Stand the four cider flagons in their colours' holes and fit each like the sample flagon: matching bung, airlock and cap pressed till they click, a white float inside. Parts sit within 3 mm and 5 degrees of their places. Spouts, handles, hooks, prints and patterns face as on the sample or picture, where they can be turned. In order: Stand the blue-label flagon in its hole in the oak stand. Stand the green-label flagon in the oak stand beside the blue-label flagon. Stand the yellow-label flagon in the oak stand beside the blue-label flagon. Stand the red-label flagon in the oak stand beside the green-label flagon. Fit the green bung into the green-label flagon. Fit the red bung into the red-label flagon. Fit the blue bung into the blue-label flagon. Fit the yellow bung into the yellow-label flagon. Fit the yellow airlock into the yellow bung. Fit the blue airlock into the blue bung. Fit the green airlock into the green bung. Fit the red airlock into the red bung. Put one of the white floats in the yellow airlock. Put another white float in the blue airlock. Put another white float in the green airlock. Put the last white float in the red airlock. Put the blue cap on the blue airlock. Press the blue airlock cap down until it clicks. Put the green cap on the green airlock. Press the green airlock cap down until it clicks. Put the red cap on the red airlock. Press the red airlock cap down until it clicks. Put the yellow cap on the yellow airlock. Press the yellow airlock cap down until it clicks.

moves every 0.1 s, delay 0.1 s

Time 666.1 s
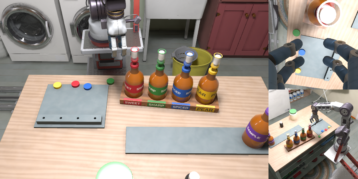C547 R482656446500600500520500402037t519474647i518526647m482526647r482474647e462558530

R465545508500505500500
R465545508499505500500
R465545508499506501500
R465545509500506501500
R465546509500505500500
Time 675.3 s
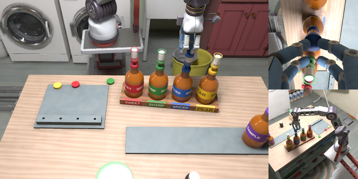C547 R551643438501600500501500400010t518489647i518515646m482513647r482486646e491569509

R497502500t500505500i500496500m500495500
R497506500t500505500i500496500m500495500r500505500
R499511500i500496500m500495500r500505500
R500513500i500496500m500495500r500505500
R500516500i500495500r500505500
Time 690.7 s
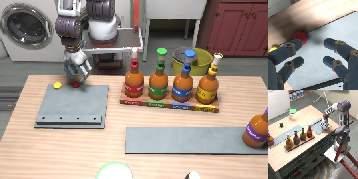C547 R436698455501600499592499460037t518474647i518526647m482526647r482474647e450563513

R484514510
R496503503
hold
hold
R501508499
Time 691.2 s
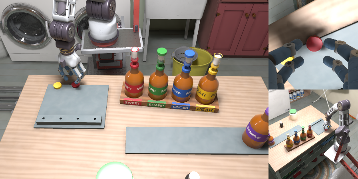C547 R432701457500600499591500459037t518474647i518526647m482526647r482474647e448563511

R501517498
R501520498
R501516499500499500500t500502500i500498500m500498500r500502500
R501513499t500506500i500494500m500495500r500505500
R500511500500500500500i500491500m500491500r500509500
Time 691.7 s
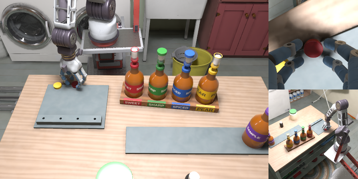C547 R432709456500600499592500460033t518476647i518525647m482525647r482475647e446567504

R500506500t500506500i500495500m500495500r500505500
Rt500506500i500495500m500495500r500505500
Rt500501500i500499500m500499500r500501500
R500501500t500505498i500491497m500492497r500508497
Rt500509496i500484494m500485494r500515494
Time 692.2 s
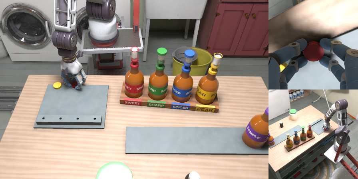C547 R432711456500600499592500460021t519482647i518519647m482518646r482482646e445567503

Rt500513494i500480492m500480492r500519492
Ri500483493m500483493
hold
R500498500
R502487499r500516494
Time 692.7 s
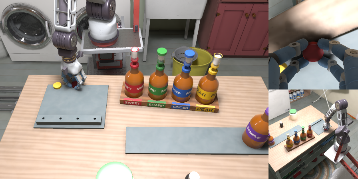C547 R432711456500600499592500460016t519484645i518515645m482516645r482484645e445567503

R506474499
R515464497
R523460495
R529458494
R531456493
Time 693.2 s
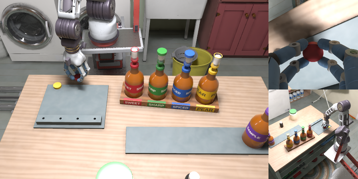C547 R441693455500600499592500460016t519484645i518515645m482516645r482484645e453561517

R532456493
R532456493
R533456493
R533456493
R533456493
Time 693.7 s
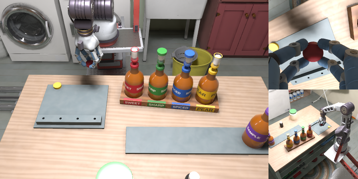C547 R457672452500600499592500460016t519484645i518515645m482516645r482484645e458558529

R532456492
R532456493
R533457493
R535461492
R538468491
